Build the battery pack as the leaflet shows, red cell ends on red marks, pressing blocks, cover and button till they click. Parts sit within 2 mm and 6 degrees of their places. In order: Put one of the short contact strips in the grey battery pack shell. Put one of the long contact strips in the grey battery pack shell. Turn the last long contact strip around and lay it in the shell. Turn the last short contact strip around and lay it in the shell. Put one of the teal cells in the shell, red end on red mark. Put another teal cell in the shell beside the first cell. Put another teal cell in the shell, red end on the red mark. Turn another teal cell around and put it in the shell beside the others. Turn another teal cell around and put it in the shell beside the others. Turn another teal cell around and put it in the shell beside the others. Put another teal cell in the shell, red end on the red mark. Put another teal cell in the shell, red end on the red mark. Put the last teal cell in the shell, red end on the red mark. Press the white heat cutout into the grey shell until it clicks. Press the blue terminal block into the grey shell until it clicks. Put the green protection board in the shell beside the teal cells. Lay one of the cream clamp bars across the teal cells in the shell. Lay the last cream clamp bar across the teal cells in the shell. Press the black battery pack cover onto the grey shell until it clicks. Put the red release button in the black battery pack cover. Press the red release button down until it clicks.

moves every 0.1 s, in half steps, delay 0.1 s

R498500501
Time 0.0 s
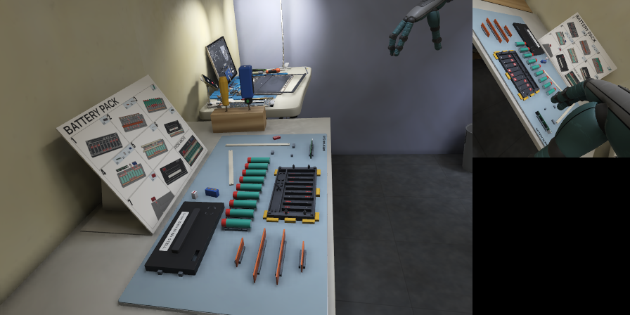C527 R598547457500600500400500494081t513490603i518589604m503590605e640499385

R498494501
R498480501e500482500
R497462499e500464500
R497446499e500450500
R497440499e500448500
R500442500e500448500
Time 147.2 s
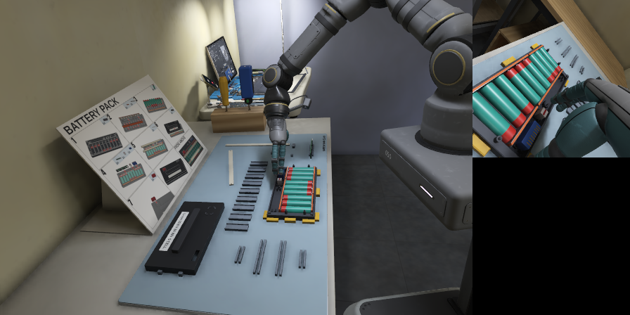C527 R515607449498600501478500402081t512490603i518587605m503589605e577510463

hold
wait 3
R510500515498508501500t500505501i500499500m500498500
R519498531498520501500t500511501i500493500m500492500
R528498544498534501500t500516501i500489500m500488500
R530498548497544499500t500513500m500488500
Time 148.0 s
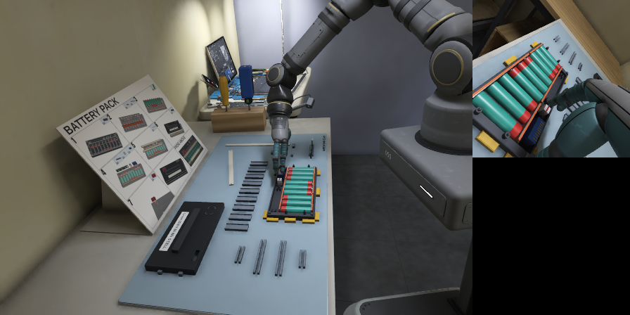C527 R518607453498600500469499405069t513500605i517579606m503583605e581509464

R532498547496548500500t500512500i500491499m500488500
R532498547496552500500t500512500i500488500m500488500
R530498548496552502500t500514500i500488500m500488500
R529498546496552502500t500512500i500488500m500488500
R529498546496552502500t500510500i500488500m500488500
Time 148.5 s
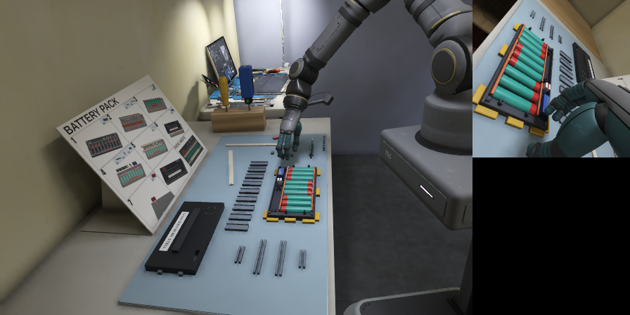C527 R524607463497600498436496423033t513518605i517563605m503565605e592505465

R531496545496552502500t500508500i500489500m500488500
R532496547498552501500t501504499i500496500m500498500
R532498547499552503500t500500499i500498500m500499500
R529498546499550503500t500501500i500498500m500499500
R529498546497550504500t501510498i500491498m500494499
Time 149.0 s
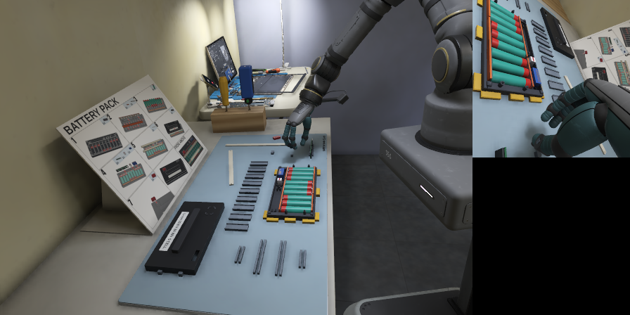C527 R531606473494600498411494454018t513524604i517554605m503556605e602503465

R529498546497552504500t500499501i500498500m500498500
R531498545499552503500t500502499i500498499m500498499
R531498545499552503500t499497501i500504501m500500501
R531498545499552503500
R531500545499552503500
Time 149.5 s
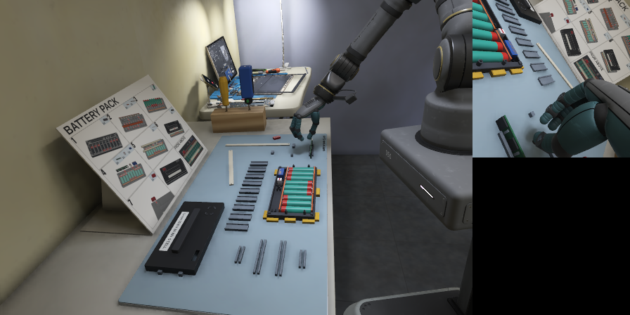C527 R538606483491600500401491492013t513527604i517552605m503553606e613502463

R528500544499550503500
R524506537501542502500m500500499
R516510526501532502500
R509510513501520502500
hold
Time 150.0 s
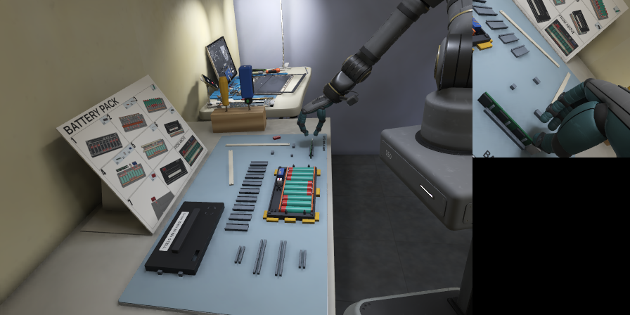C527 R543607491490599502403490521014t512526605i517553605m503553605e623507464

hold
R498500501
hold
R498504501
R498520496
R498538496
R498540496498498501500
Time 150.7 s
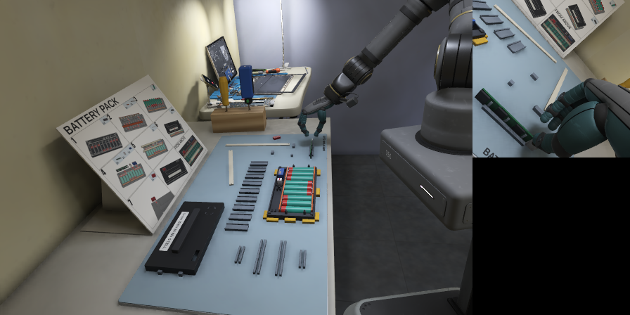C527 R543609491490599502403489522014t512526605i517553605m503553605e625511466

R497532499t500503500i500497500m500498500
R497518499t500505500i500495500m500496500
Rt500505500i500494500
Rt500505500i500494500m500496500
Rt500505500i500494500m500496500
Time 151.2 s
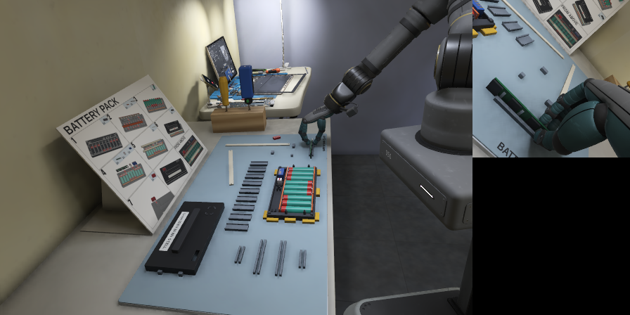C527 R542614490489599501403489521006t513531605i517548606m503549605e626516469

Rt500505500i500494500m500496501
Rt500505500m500496500
Rt500500499i500498499m500495500
Rt501506498i500495498m500499499
Rt501509496i500494498
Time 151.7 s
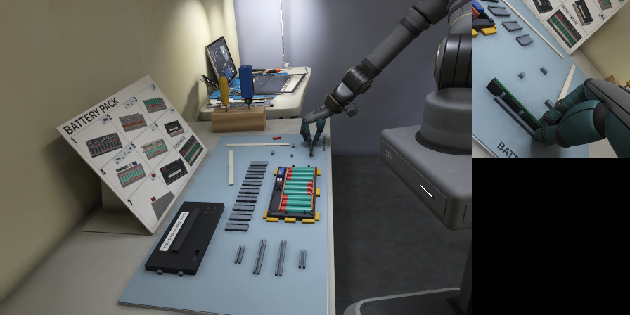C527 R542614490489599502403489521000t512532605i518543606m503544606e626516469

Rt501511496
Rt501509497m500500499
R500496500
R499484498
R495470496
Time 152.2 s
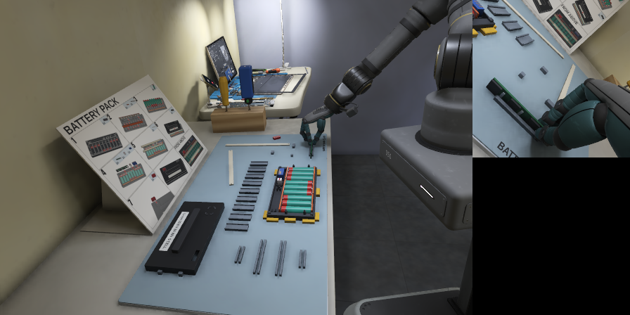C527 R542614490489599502403489521000t513533605i518543606m503545604e626515468

R483454473501500497500
R468450444
R450462411503500496500e499490494
R439480390504500495500e503528519
R432492376504500495500
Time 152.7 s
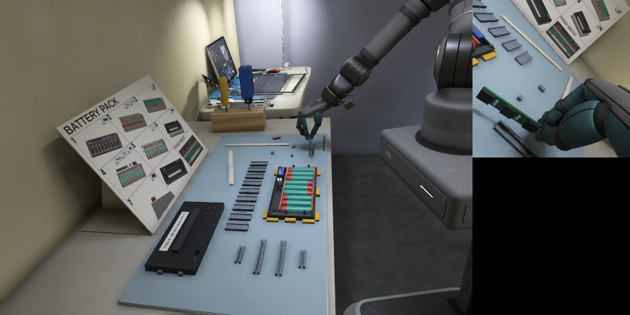C527 R537606480491600503403490522000t512533605i518542606m503546605e625510466

R430498372504500495500
R427498371504500495500e427550550
R427498371504500495500e400544546
R429498370504502495500i499497499m501497499e376538534
R430500372504502495500e359532520
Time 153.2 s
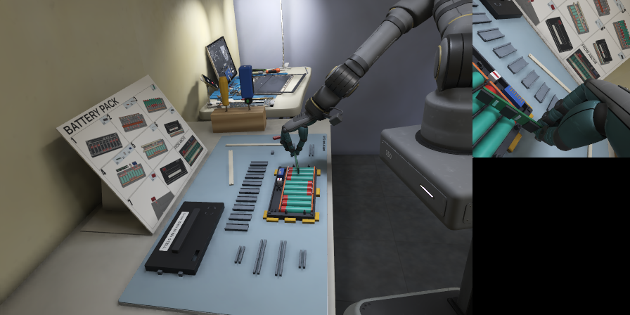C527 R522605453495600506403494521000t512533605i518542606m503546605e609520476

R434502381504500495500e357528504
R443504397504500495500e368524491
R462512428e401524485
R478518459504500498500e441518491
R492516484
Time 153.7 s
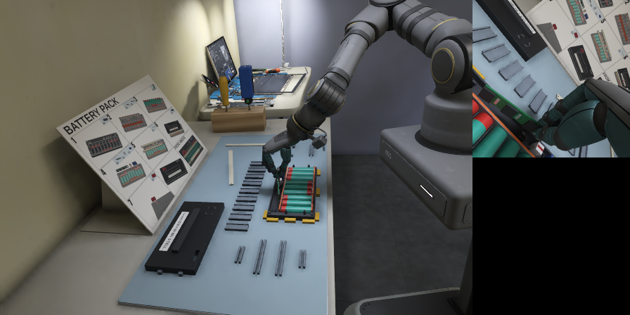C527 R510606431498600509403496522000t512533605i518543606m504545605e584526475

hold
hold
hold
R498500501499502498500
R498500501496508497500
R498500501494516497500
